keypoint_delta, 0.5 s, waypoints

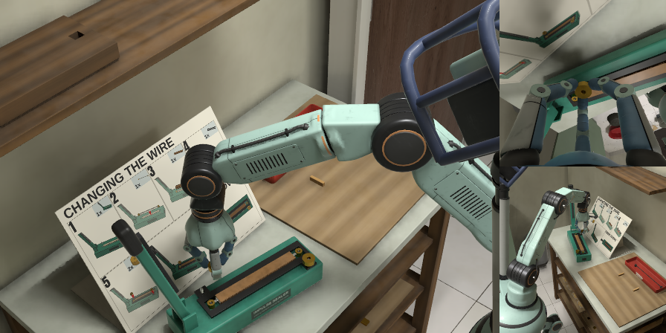R -119 1097 932, 0 100 1, 95 0 -31, 21, tips 0 -17 146, 16 9 146, -17 10 146. Base. Camera 1214, -3 67 74, 100 4 0

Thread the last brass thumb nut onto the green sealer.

R476511472513501491486500504t500514494i484491491m517491491 B500500500
